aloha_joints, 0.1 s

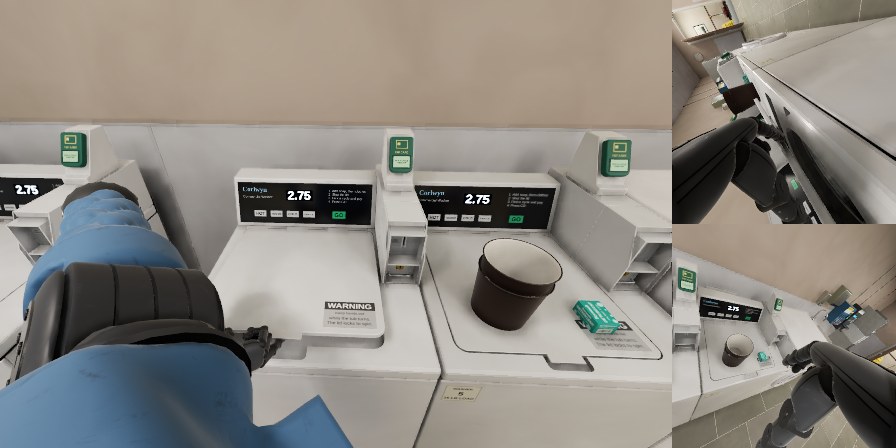R joints 146 4 -86 80 -74 98 -102, 362 58 621, 0 0 -100, 100 0 0, 96, tips 17 -13 122, 29 106 124, 6 107 125, -18 107 121. L joints -32 86 -64 122 110 88 -117, 165 509 56, 52 79 -34, -80 58 13, 73, tips 17 13 122, 29 -107 123, 6 -44 75, -13 -40 67. Torso joints 511. Camera 75 74 635, 49 67 -56, 80 -59 0
[-0.560, 1.500, -1.110, 2.137, 1.918, 1.528, -2.035, 0.76, 0.017, 0.013, 0.122, 0.029, -0.107, 0.123, 0.006, -0.044, 0.075, -0.013, -0.040, 0.067, 2.541, 0.065, -1.495, 1.393, -1.287, 1.715, -1.783, 1.00, 0.017, -0.013, 0.122, 0.029, 0.106, 0.124, 0.006, 0.107, 0.125, -0.018, 0.107, 0.121, 0.511]

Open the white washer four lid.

[-0.565, 1.498, -1.108, 2.156, 1.898, 1.616, -2.056, 0.70, 0.017, 0.014, 0.122, 0.028, -0.099, 0.125, 0.006, -0.044, 0.076, -0.013, -0.040, 0.067, 2.541, 0.068, -1.495, 1.398, -1.286, 1.715, -1.780, 1.00, 0.017, -0.013, 0.122, 0.029, 0.106, 0.124, 0.006, 0.107, 0.125, -0.018, 0.107, 0.121, 0.511]
